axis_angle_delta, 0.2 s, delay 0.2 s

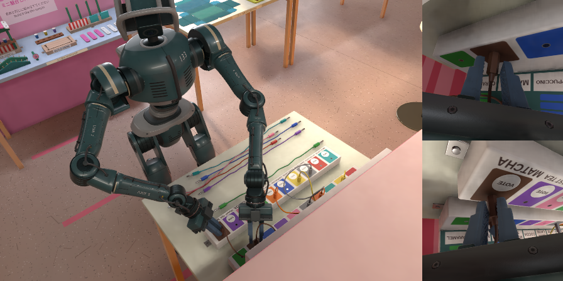R 546 -133 65, 48 40 -78, -64 76 -1, 13. L 656 -56 67, 48 -40 -78, 66 75 2, 22. Base. Camera 1120 -458 1119, -63 37 -68, 58 81 -9

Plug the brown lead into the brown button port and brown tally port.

right position: 0.1 0.1 0.3; rotation: 0.57 -0.82 0.10 0.2; gripper: 2.4
left position: 0.0 0.0 0.0; rotation: 0.73 0.59 0.35 0.1
base: 0.0 0.0 0.0
